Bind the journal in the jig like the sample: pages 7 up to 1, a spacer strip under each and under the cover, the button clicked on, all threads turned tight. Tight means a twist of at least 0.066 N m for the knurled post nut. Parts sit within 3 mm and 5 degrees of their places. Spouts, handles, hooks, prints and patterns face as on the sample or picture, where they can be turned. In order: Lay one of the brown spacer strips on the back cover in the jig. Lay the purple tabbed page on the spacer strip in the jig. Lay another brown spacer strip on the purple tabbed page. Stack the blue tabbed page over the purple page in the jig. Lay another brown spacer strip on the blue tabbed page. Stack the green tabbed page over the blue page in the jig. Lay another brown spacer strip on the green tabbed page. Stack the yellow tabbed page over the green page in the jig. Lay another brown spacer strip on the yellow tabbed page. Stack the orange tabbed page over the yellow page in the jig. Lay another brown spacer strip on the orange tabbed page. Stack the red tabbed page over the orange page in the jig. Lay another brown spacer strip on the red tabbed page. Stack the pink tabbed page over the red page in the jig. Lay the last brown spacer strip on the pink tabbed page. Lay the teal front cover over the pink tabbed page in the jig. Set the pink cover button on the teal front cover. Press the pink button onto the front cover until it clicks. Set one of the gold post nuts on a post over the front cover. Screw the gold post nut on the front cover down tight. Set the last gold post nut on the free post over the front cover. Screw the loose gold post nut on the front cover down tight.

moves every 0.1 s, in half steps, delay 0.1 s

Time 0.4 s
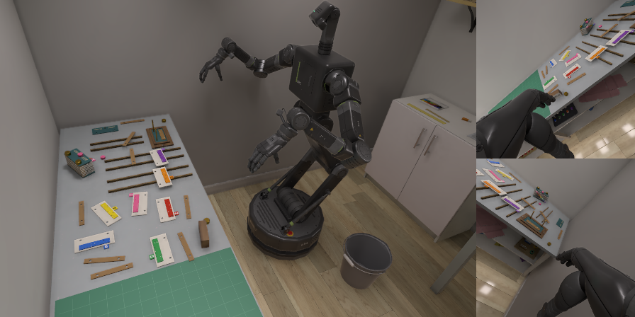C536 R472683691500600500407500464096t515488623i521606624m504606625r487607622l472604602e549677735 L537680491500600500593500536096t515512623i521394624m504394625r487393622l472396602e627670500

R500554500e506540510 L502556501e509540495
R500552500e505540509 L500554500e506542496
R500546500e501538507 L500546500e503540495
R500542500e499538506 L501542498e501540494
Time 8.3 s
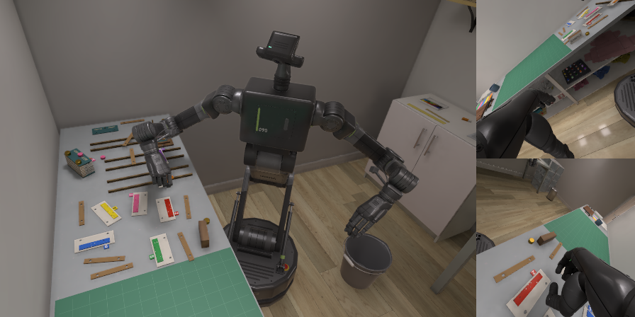C536 R437705474500600500562500422009t518530606i518564608m506544575r490540566l479539560e428691559 L624704437501600501587499549096t515512623i521394624m504394625r487393622l472396602e670685513

B541485531
B528490522
B513496510
hold
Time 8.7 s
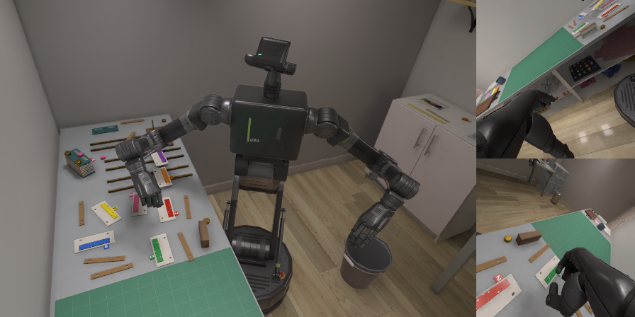C536 R435705455500600500568500426009t518530606i518564608m506544575r490540566l479539560e420691540 L623704431500600500584499554096t515512623i521394624m504394625r487393622l472396602e664686511

hold
hold
hold
hold
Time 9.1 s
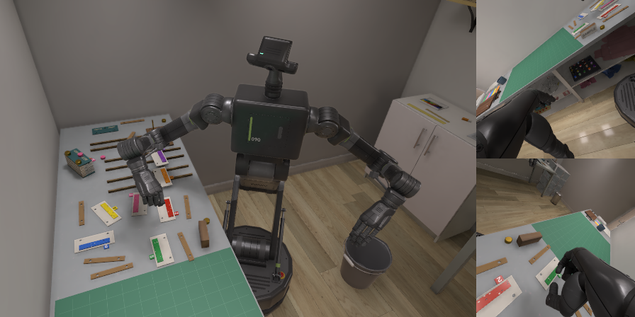C536 R436704457500600500567500426009t518530606i518564608m506544575r490540566l479539560e420691540 L624704433500600500584500554096t515512623i521394624m504394625r487393622l472396602e664686510

hold
hold
hold
R491498491500504500500
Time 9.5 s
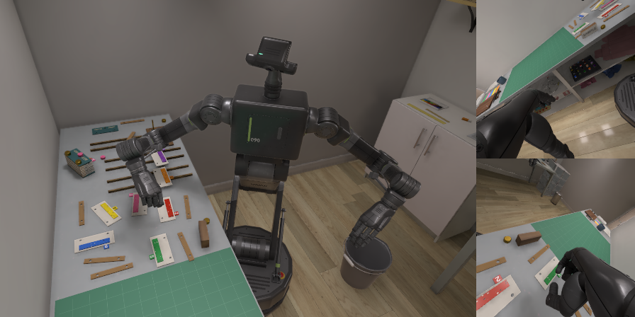C536 R435704457500600500567500426009t518530606i518564608m506544575r490540566l479539560e420691540 L624704432500600500584500554096t515512623i521394624m504394625r487393622l472396602e664686510

R478500481500508500500
R457500464500514500500
R438500448500520500500
R417504432498528499500
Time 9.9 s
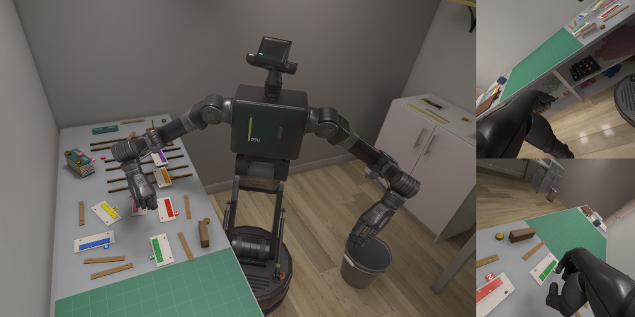C536 R428705451500600500560500420009t518530606i518564608m506544575r490540566l479539560e418689536 L624704432500600500584500554096t515512623i521394624m504394625r487393622l472396602e664686510

R403512420498532499500
R396528415498536499500
R393544413499536502500
R395566414499536502500
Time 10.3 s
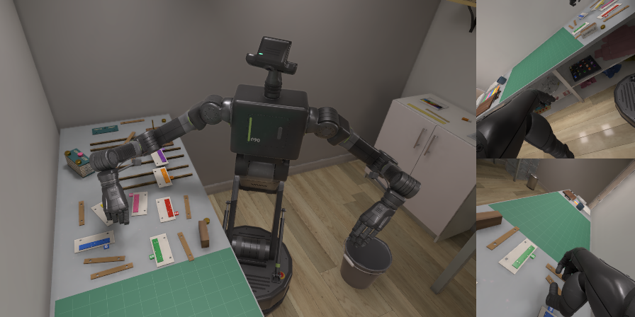C536 R407710434501600500540499408009t518530606i518564608m506544575r490540566l479539560e415686525 L624704432500600500584500554096t515512623i521394624m504394625r487393622l472396602e664686510

R398578416497536501500
R411580427497532501500
R429568440499526502500
R450552456499518502500
